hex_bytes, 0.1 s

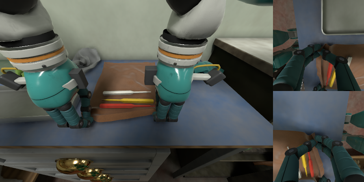R 60 211 140, 0 100 0, 0 0 -100, 0, tips 0 -14 143, 12 -2 144, -12 -3 144. L -126 209 129, 1 100 1, 0 -1 100, 0, tips 0 7 144, 12 -1 147, -12 -2 145. Base. Head 0 43. Camera 1048, 0 68 73, 100 0 0

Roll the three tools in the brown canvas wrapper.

800800800800800800FFF800800800800800800800800800800800800800800800FFF800800800800800800800800800800800800800800
